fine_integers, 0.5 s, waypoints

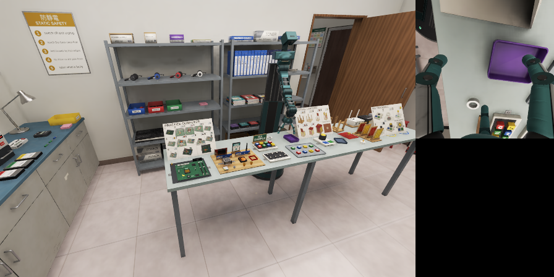R 538 -8 72, 0 0 -100, 100 0 0, 148, tips 0 -84 153, 73 42 153, -73 42 153. Base. Camera 2163 -602 810, -88 -10 -46, -10 99 -2
53811,-798,7242,-22214,-22214,0,14780,0,-8412,15255,7268,4196,15261,-7268,4196,15261,0,0,0

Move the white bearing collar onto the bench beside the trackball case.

53800,-2135,7229,-24316,-19726,87,12642,0,-7212,15255,6139,3521,15277,-6137,3520,15278,0,0,0
